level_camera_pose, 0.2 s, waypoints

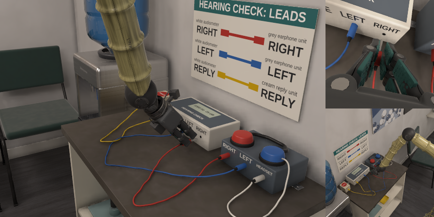R 77 463 910, 57 74 37, 53 1 -85, 13. Camera 516, 0 38 93, 100 -1 0
R519616477557574537553501415013

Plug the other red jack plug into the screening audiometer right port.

R520615478558573537553501415000
